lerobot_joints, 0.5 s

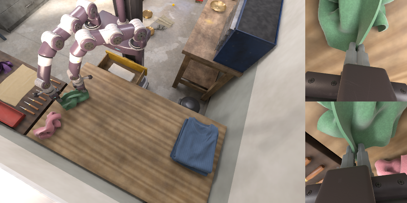R joints 1 91 -15 55 0 41 -155, 638 -202 843, 13 0 -99, 45 89 6, 10. L joints -34 79 -12 82 -2 27 -8, 482 -86 842, 6 -3 -100, -68 -73 -2, 5. Torso joints 796. Base. Camera 715 559 1884, -35 -10 -93, -43 90 7
{"right_j1.pos": 1.4, "right_j2.pos": 90.8, "right_j3.pos": -14.6, "right_j4.pos": 55.4, "right_j5.pos": 0.4, "right_j6.pos": 40.8, "right_j7.pos": -154.7, "right_grip.pos": 11, "left_j1.pos": -33.5, "left_j2.pos": 78.7, "left_j3.pos": -11.5, "left_j4.pos": 81.6, "left_j5.pos": -1.8, "left_j6.pos": 27.3, "left_j7.pos": -8.1, "left_grip.pos": 5, "t1.pos": 796.0, "forward.pos": 0.0, "left.pos": 0.0, "turn_left.pos": 0.0}

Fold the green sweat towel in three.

{"right_j1.pos": 0.8, "right_j2.pos": 77.1, "right_j3.pos": -12.9, "right_j4.pos": 71.9, "right_j5.pos": 0.3, "right_j6.pos": 32.7, "right_j7.pos": -145.8, "right_grip.pos": 8, "left_j1.pos": -30.9, "left_j2.pos": 66.2, "left_j3.pos": -10.0, "left_j4.pos": 94.5, "left_j5.pos": 0.2, "left_j6.pos": 21.7, "left_j7.pos": -15.2, "left_grip.pos": 5, "t1.pos": 796.2, "forward.pos": 0.0, "left.pos": -0.1, "turn_left.pos": 0.0}
